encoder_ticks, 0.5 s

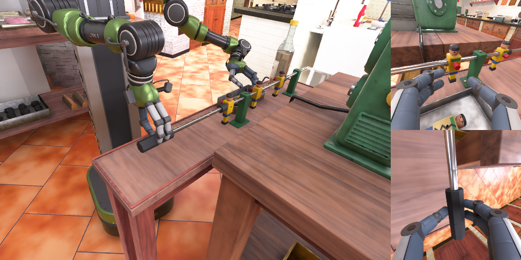R joints -21 13 82 1 -105 10, 569 -52 116, 50 7 -86, 85 16 50, 23, tips 0 -20 144, 12 20 146, -12 20 146. L joints 64 1 70 64 -112 -15, 425 419 113, 91 -24 -34, -26 -97 0, 43, tips 0 31 145, 12 -29 147, -12 -29 147. Torso joints 830. Base. Camera 983 -238 466, -65 48 -58, 55 83 6
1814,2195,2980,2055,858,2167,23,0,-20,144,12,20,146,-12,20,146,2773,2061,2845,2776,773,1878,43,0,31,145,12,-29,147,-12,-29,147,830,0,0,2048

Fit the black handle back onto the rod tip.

1765,2209,2961,2063,864,2217,8,0,4,134,12,-2,138,-12,-2,138,2773,2061,2845,2776,772,1878,43,0,32,145,12,-30,146,-12,-29,147,830,0,0,2048
